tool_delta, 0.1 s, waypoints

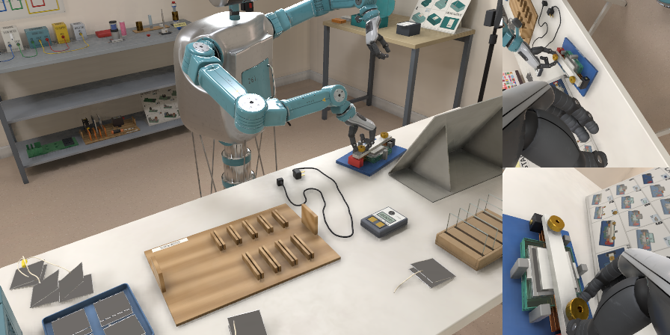R 332 713 1334, 0 100 0, 100 0 -4, 11, tips 14 29 124, 17 65 125, 6 44 69. L 499 514 1741, 67 73 -7, 48 -36 80, 22, tips 15 -28 124, 24 -65 125, 7 -66 125. Base. Camera 785, -3 50 87, 100 6 0

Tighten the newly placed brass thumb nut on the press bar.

R500500500499500499504t504497500i497503500m500500499 L500500500500500500499t500500500i500501500m500501500 B500500500
